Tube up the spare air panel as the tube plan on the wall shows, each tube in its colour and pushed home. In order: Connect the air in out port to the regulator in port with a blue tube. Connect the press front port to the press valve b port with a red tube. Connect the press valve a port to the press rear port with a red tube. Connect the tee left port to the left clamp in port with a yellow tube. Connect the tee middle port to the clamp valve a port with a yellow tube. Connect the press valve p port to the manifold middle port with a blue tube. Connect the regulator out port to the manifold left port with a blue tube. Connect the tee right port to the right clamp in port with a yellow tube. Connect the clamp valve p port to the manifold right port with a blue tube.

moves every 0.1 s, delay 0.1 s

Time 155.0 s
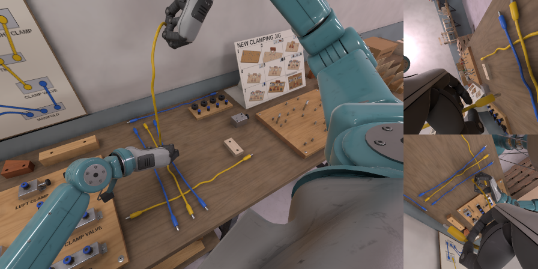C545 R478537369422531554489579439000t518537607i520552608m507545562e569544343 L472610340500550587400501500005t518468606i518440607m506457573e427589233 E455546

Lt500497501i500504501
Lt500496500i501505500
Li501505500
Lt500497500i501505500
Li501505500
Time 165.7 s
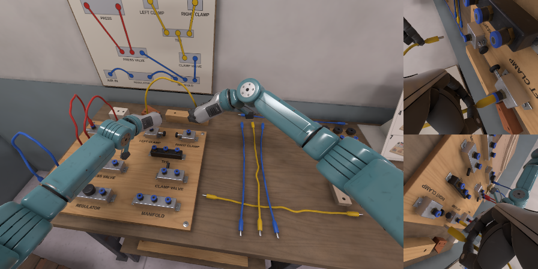C545 R493606381453545576424523440000t518537607i520552609m507545563e573577302 L449621387465547581408500461000t518461605i519449607m506455563e420589273 E493546

Lt502482489i504517488m500499499
Lt501486492i503514491m500499498
Lt501489494i503511493
Lt501491495i502509494m500500501
Lt500498498i500500498m500501505
Lt500506500i499490500m500503507
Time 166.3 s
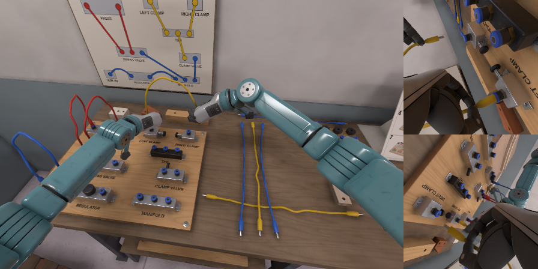C545 R493606381453545576424523440000t518537607i520552609m507545563e573577302 L450621387465547581408500461000t518462606i519449608m506454562e420590273 E493546

Lt499509502i498487500m500502510
R500500500 L500499500t499509502i498488500
Lt499505500i499494500
Lm500500502
Lt500500499i500501500m500500502
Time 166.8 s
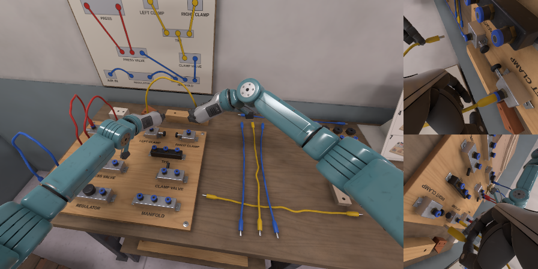C545 R493606381453545576424523439000t518537607i520552609m507545563e573577302 L449621387465547581408500461011t517471607i517435607m506457573e420589273 E493546

L501499497
L503497491
L504493483t500495500i500505500
L502487473499500500500e491515479
R498500499 L497478466499501500500i500505500
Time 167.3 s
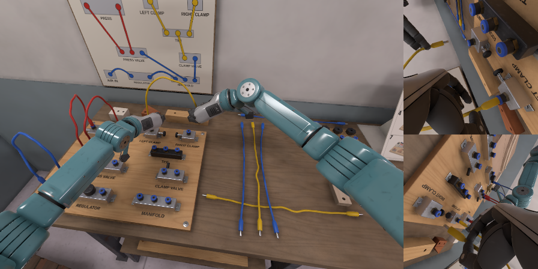C545 R493606381453545576424523439000t518537607i520552609m507545563e573577302 L451618382465547581408500461007t517469606i518438608m506457574e418592270 E493546

R494500497 L491471461499503500500t500498500i500504500
R486501492 L485466460498505500500
R476501487 L481463460496508499500t500498500
R466501482 L479462461496509499500t500501499i500502499
R458501478500500501500 L478461461496510500500t501495497i501507497m500500498
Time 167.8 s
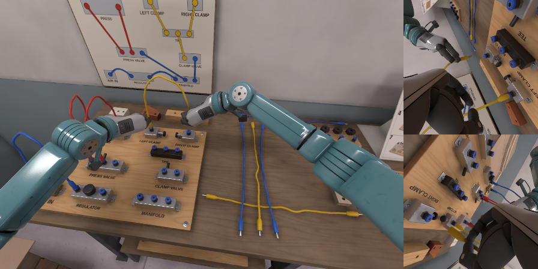C545 R486607377453545576424523440000t518537607i520552609m507545563e571578302 L445602362473551582405499469000t517465606i518442608m506457574e402592257 E493546

R454504475e481504500 L476462464495510500500t500499500i500501500m500499500
R453508475499500501500e478504499 L472462468495510499500t501496499i501503499m500500499e461464480
R457511478 L466463473495510499500t500501502i500496502m500500501e466464479
R463515480 L461464478495510499500t500501501
R471515485 L458464481495510499500i499497501
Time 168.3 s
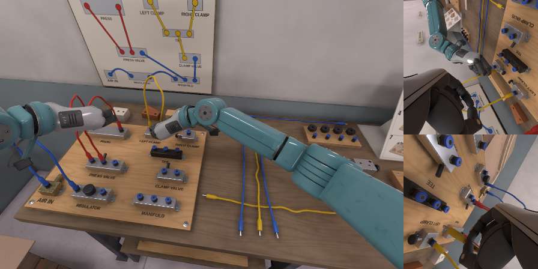C545 R463610365453545576423521439000t518537607i520552609m507545563e561581301 L431583344487557581401498486000t518463606i519444607m506457574e381576246 E493546

R481513490 L456464483495510499500
R490509494 L458465485496510499500
L463469487496508499500
L471475490497506499500
L480483493498504499500
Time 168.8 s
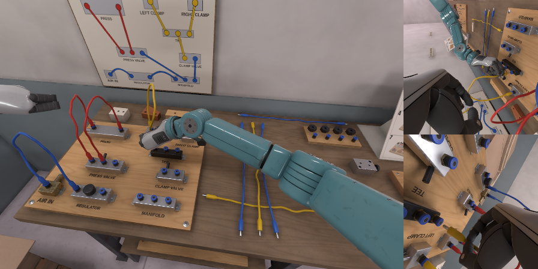C545 R456615361452545576423521439000t518537607i520552609m507545563e554583299 L410565335502564577400499503000t518464606i518442608m507457574e372560238 E493546

L489491496
L495496499500501500500
L499499500
hold
hold
R499502500
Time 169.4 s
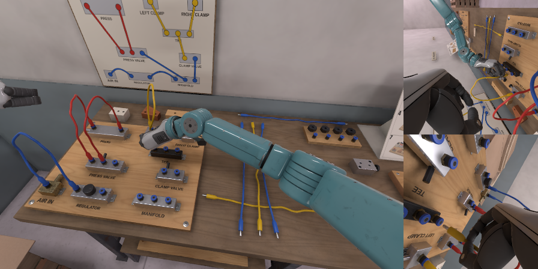C545 R456615361452545576423521439000t518537607i520552609m507545563e554583299 L407563334504564577400500506000t518464606i518442608m507457574e372559238 E493546

R498503500
R497504500
R498503499
R499504499
R500505500
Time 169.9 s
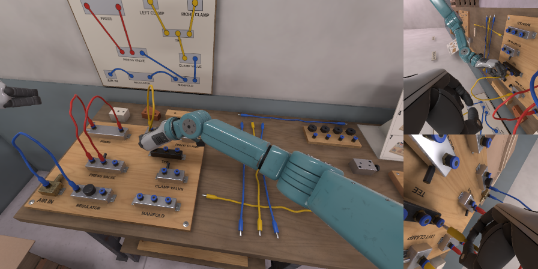C545 R455616361452545576423521439000t518537607i520552609m507545563e553583299 L407563334504564577400500506000t518464606i518442608m507457574e372559238 E493546

R500505500
R500504500
hold
hold
hold
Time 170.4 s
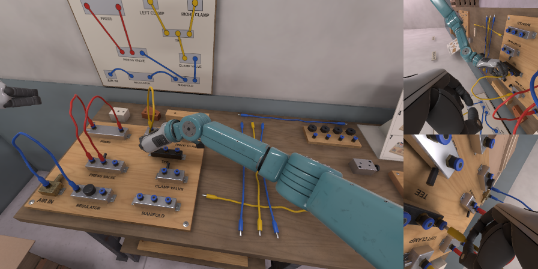C545 R455618361452545576423521439000t518537607i520552609m507545563e552584298 L407563334504564577400500506000t518464606i518442608m507457574e372559238 E493546

R502505501499500503500
R504508501499500505500
R504508500499500504500t501514492i502487491
R502507500t501516490i503485489
R502511500t502519488i504483487
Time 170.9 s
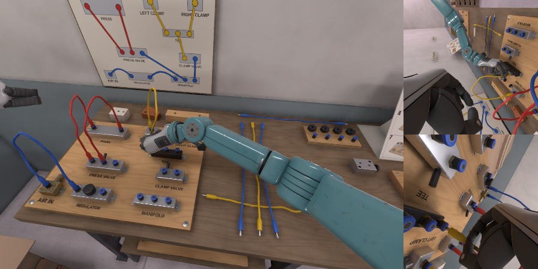C545 R456619361450543575423517439000t518537607i520551608m507545563e553586297 L407563334504564577400500506000t518464606i518442608m507457574e372559238 E493546

R502516500t502521486i504481485
R503518500t503523485i505480484
R504521499t503524483i505478482
R504521499
hold
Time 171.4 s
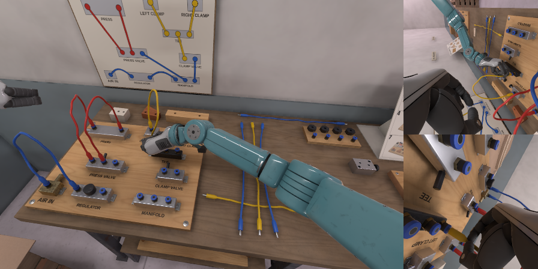C544 R456621361450542576422516439000t518538606i519551608m507545563e552587297 L407563334504564577400500506000t518464606i518442608m507457574e372559239 E493546

hold
R502508500499500499500
R500501500500500500500
R499498500
R500497499
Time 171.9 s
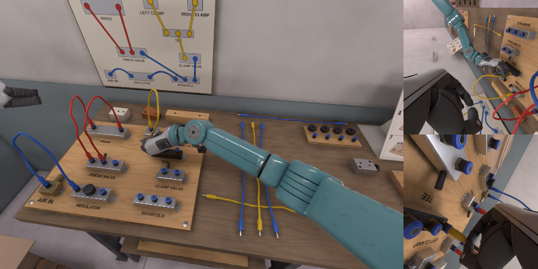C545 R456621361450542576422516439000t518538606i519551608m507545563e553587296 L407563334504564577400500506000t518464606i518442608m507457574e372559238 E493546

hold
Rt503521486i505481485
Ri504481485
Rt502517489i504484488m500500499
Rt501514492i503487491
Rt501512493i502489492m500500501
Rt501504496i501499496
Rt500496499i499509499m500499507
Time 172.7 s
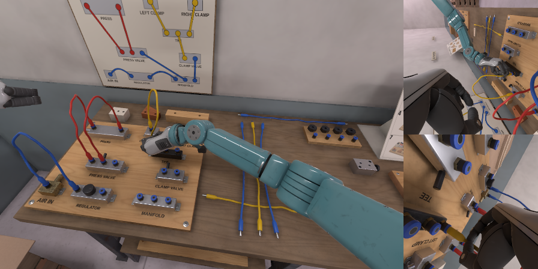C545 R456620361450542576422516439000t518537607i519552609m507545563e553587296 L407563334504564577400500506000t518464606i518442608m507457574e372559238 E493546

Rt499492501i498512499m500499511
Rt498491502i498512500
R500500500t499493500i499506500
Rt500498499
hold
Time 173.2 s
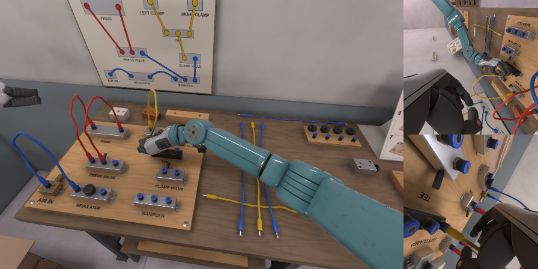C545 R456620361450542576422516439012t517528607i518565607m507544574e553587296 L407563334504564577400500506000t518464606i518442608m507457574e372559238 E493546

R503499497t500501500
R507497492t500501500i500499500
R516492488
R527485484
R539477486
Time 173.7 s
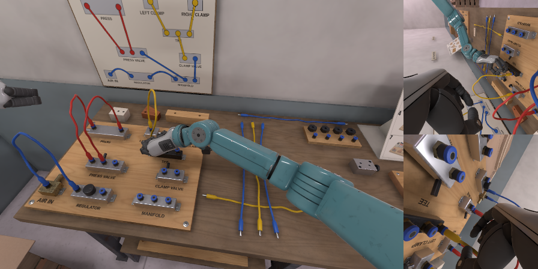C545 R461618357450542576422516439010t518529606i518565607m507544574e559588296 L407563334504564577400500506000t518464606i518442608m507457574e372559238 E493546

R548470491499502501500
R553466495497503501500
R556464499496504500500
R556463501495505500500
R555463502494506501500
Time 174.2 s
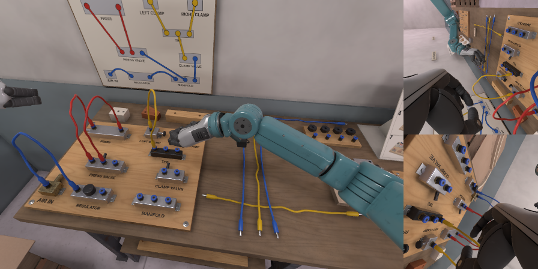C545 R490600354454545577418513444010t518529606i518565607m507544574e589583293 L407563334504564577400500506000t518464606i518442608m507457574e372559238 E493546

R555465502494506501500
R555467502494506500500
R556468501494506500500e539474487
R558470501494506501500e538473483
R559472502494506501500
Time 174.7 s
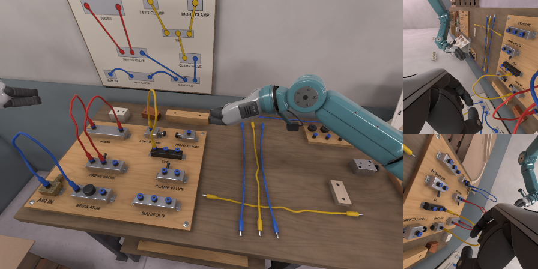C545 R519583355462553576413507452010t518529606i518565607m507544574e610571287 L407563334504564577400500506000t518464606i518442608m507457574e372559238 E493546

R560473502494506500500
R561473502494507500500
R561473502494507500500
R558475502495506501500
R552476501495505501500
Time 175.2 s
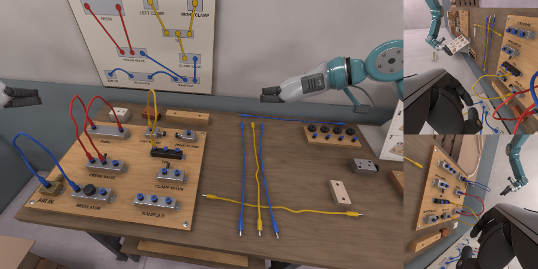C545 R548571356470560574408502461010t518529606i518565607m507544574e622561278 L407563334504564577400500506000t518464606i518442608m507457574e372559238 E493546

R541481501496505500500
R528487501497503500500
R516494501498502500500
R507498501
hold
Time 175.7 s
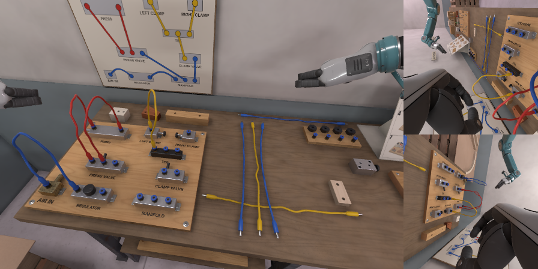C545 R565564356474564572406499467010t518529606i518565607m507544574e627555272 L407563334504564577400500506000t518464606i518442608m507457574e372559238 E493546

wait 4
R499501500
hold
hold
hold
B498496500
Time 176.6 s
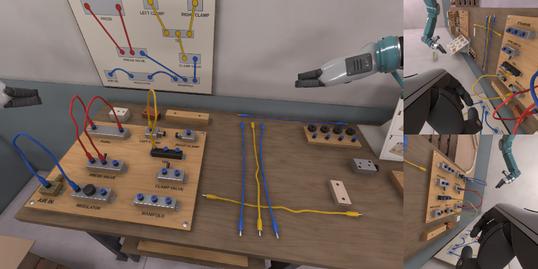C545 R565564356474564572406499467010t518529606i518565607m507544574e627555272 L407563334504564577400500506000t518464606i518442608m507457574e372559238 E493546

B494487500
B491477501
B490475501
B493484500
hold
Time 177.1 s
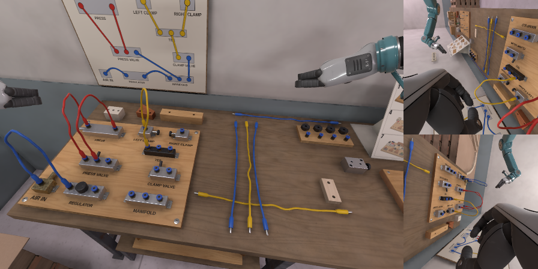C545 R564564356474564572406499467010t518529606i518565607m507544574e627555273 L407563334504564577400500506000t518464606i518442608m507457574e371559238 E493546

R495499500
hold
hold
hold
hold
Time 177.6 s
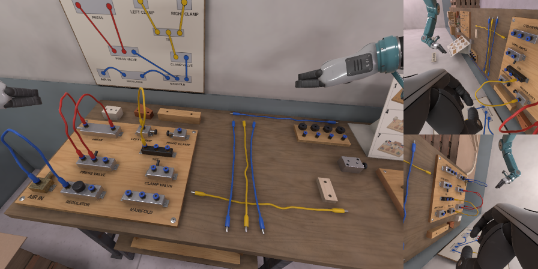C545 R565564356474564572406499467010t518529606i518565607m507544574e627555272 L407563334504564577400500506000t518464606i518442608m507457574e372559238 E493546

hold
hold
hold
hold
R497504497497500499500
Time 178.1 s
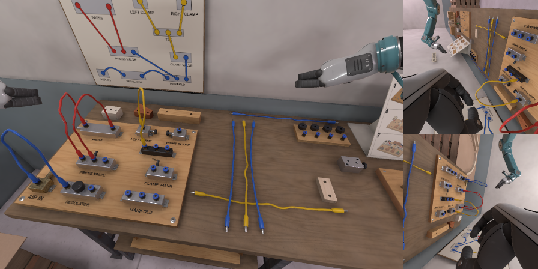C545 R565564356474564572406499467010t518529606i518565607m507544574e627555272 L407563334504564577400500506000t518464606i518442608m507457574e372559238 E493546

R495510493493501498500
R491519488488501497500
R487527483483501496500
R483535478477502494500
R481541475473503493500
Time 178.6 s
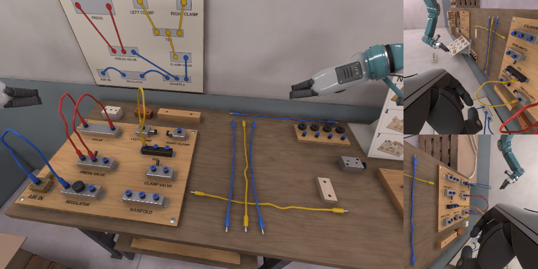C545 R560573350479579558405498468010t518529606i518565607m507544574e625556275 L407563334504564577400500506000t518464606i518442608m507457574e372559238 E493546

R479543474472502493500
R479544473472502493500
R479545473472502492500
R479546474472502492500
R479545474472502493500
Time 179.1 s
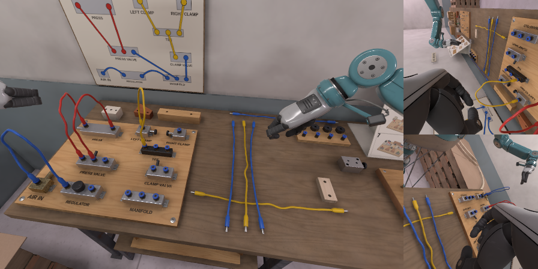C545 R551595335492598518404497473010t518529606i518565607m507544574e619562282 L407563334504564577400500506000t518464606i518442608m507457574e372559238 E493546

R479546474472503493500e477518515
R480546474472503493500
R481546476474502493500i500501500
R482547477478502494500
R484546479483501495500t500499500
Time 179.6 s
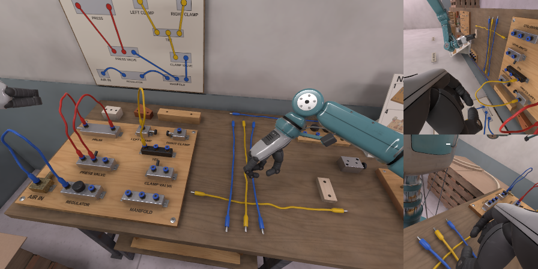C545 R542619320505595468402499479010t518529606i518565607m507544574e606573289 L407563334504564577400500505000t518464606i518442608m507457574e372559238 E493546

R487543481489501497500t500499500
R490537485494501499500
R493527489
R496517493
R498508497
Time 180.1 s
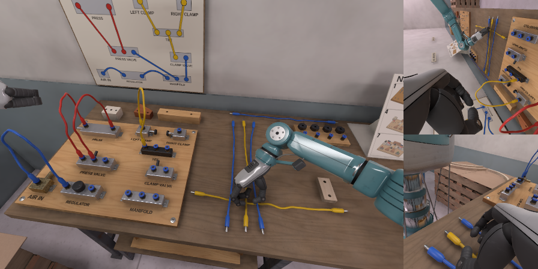C545 R535639310510586450402500481011t518529606i518565607m507544574e597583288 L407563334504564577400500506000t518464606i518442608m507457574e372559238 E493546

hold
hold
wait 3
R501499500
hold
hold
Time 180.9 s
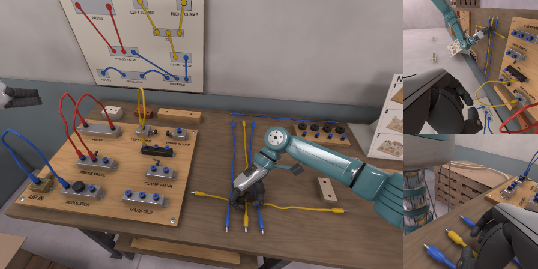C545 R535641309509587451402500481011t518529606i518565607m507544574e597584288 L407563334504564577400500506000t518464606i518442608m507457574e372559238 E493546

hold
R498504499499498500500
R497508497499497499500t500501500i500498500
R497513496499497499500t500503499i500497499m500499500
R497515495t500502500i500498500
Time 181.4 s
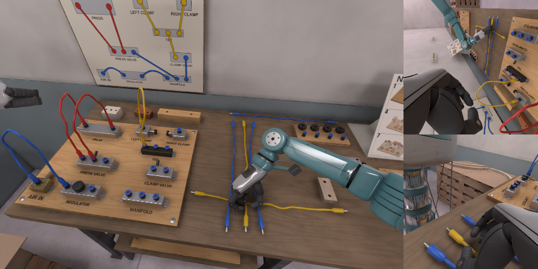C545 R535643309511586450402500478010t518529606i518565607m507544574e596585288 L407563334504564577400500506000t518464606i518442608m507457574e372559238 E493546

R498514496500499500500t500503499i500498499
R499510498t501507498i501494498m500500497
Rt500504500i500496501m500500501
R500504498t499502501i500497502
Rt498498501i500497502
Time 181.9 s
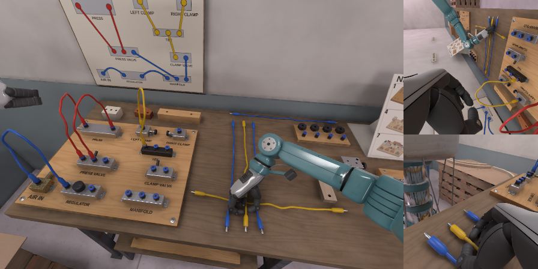C545 R534648308513586451403501477004t519532606i518559607m507543573e593587288 L407563334504564577400500506000t518464606i518442608m507457574e372559238 E493546

Ri500495500
Ri501495500
Ri501495500
Ri501495500
Ri501495499
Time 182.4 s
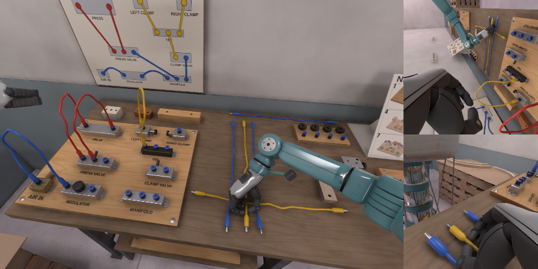C545 R534648308513586451403501477002t519531606i519553608m507543575e593587288 L407563334504564577400500506000t518464606i518442608m507457574e372559238 E493546

Ri501495498
Rt499510496i501492494m500500498
Rt501519491i503485488m500500497
Rt502526485i504480482m500500497
R500501499m500500497
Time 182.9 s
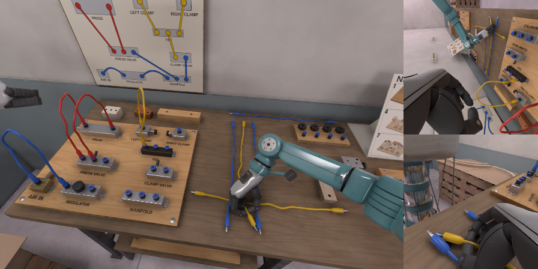C545 R534648308513586451403501477000t519534605i520550607m507544573e593587288 L407563334504564577400500506000t518464606i518442608m507457574e372559238 E493546

R500498499i505479482m500500497
R500492500t502523486m500500497
R500485501501499501500t502523485m500500497e507492503
R501474503505496501500i506478481m500500497
R502465504509494500500t502523485m500500497 L501500500
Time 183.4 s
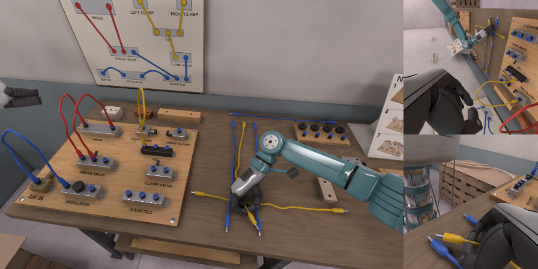C545 R534643308512587452403501476000t519535606i519551608m507544569e595585288 L407563334504564577400500506000t518464606i518442608m507457574e372559238 E493546

R502455505513491500500m500500497 L504501498500501500500
R503448506516489501500i506477480m500500497 L509503496t500501500i500499500
R505443508521486501500t502524484m500500497 L518505494501503500500
R506441510524484500500 L527508491502504499500t500502500i500498500
R508441514526483500500m500501498 L537510487502506499500
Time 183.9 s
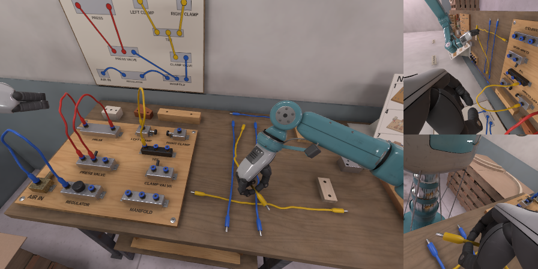C545 R536618312518597484410510458000t519535606i519551608m507544564e603575290 L413564332506563577400500509000t518464606i518442608m507457574e372560237 E493546

R509443517526483501500 L545513483502507499500t500503500i500497500
R511445520526482501500 L553515481502508499500t500502500
R513446523526482501500e509470504 L557516480503509499500t500502500i499498500
R513447525526483500500 L559516480503510498500t500502500i499498500
R514448525527483500500 L559516479503510498500t500503500i499497500
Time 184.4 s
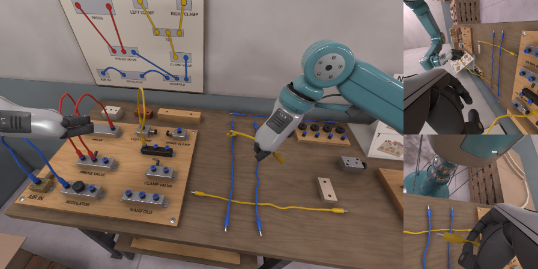C545 R542585326512591540427535441000t519535606i519551608m507545563e610557293 L443572323519559578403501524005t518468606i518438608m507457574e374567238 E493546

R514449526527482501500 L559516479503509498500i500498500
R514449526527482501500 L558516479503509499500t500503500i500498500
R514449526527483501500 L558518481503510499500
R514449526527483500500 L557519482503510499500t500503500i500498500
R514452524525484500500 L556523485503509498500
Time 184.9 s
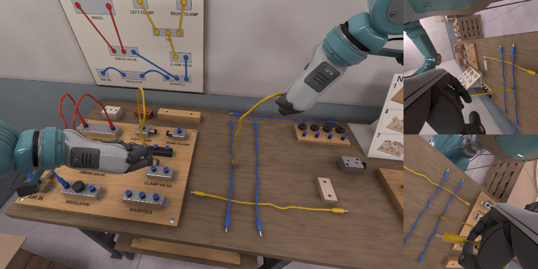C545 R548560340493565576443560444000t519535606i519551608m507545563e614549291 L471580314532555577408501538010t518471606i518435608m507457574e381577245 E493546

R513457522523485501500 L555526487502509498500i500498500
R510465519519487501500 L554531491502509499500
R508472515515490500500 L552534494503509499500
R505480511511494500500 L548535496503509499500
R503488506507496500500 L543534498503508499500
